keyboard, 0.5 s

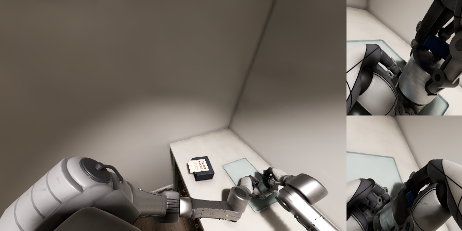R 496 656 287, -1 100 0, 40 1 92, 52, tips 12 13 134, 25 78 135, 7 85 135, -11 80 131. L 493 722 286, 83 54 -14, -16 0 -99, 34, tips 13 -15 134, 17 -82 135, 7 -48 68, -11 -46 60. Base. Camera 751, 0 59 81, 100 0 0

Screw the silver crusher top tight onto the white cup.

R> d10 f1 w3 e63 x15 L> x15
